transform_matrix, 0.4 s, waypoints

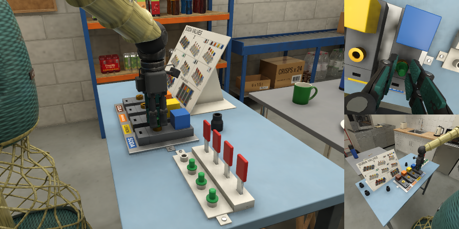R 574 -315 72, 1 0 -100, 4 -100 0, 26. Base. Camera 445 -998 405, 23 88 -42, 96 -27 -4
matrix: 0.999 0.043 0.007 0.574 0.043 -0.999 -0.003 -0.315 0.007 0.004 -1.000 0.072; gripper: 0.026
base: 0.000 0.000 0.000

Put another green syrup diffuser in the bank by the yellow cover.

matrix: 0.999 0.042 0.008 0.575 0.042 -0.999 -0.004 -0.318 0.007 0.005 -1.000 0.091
